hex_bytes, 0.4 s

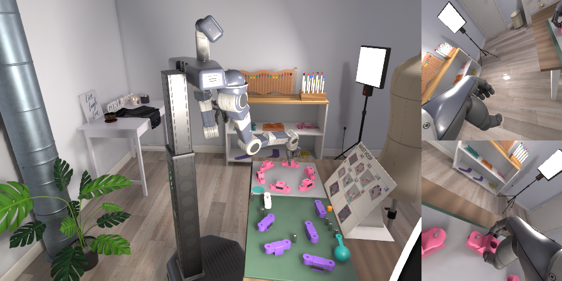R 454 804 1567, 2 100 -1, 41 0 91, 32, tips 15 22 124, 23 69 125, 6 69 126, -10 43 56, -22 41 51. L 49 637 1884, 0 100 0, -91 0 -42, 49, tips 15 -15 124, 21 -79 125, 4 -79 125, -12 -79 122, -28 -81 109. Base. Camera 849, -2 38 93, 100 4 0

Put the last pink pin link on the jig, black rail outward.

8017FE7F48008008009557F670C83080A8908198038978208008008008008008007FF7FC8028008008007DC800800800800800800800800800800800800800800800800800800
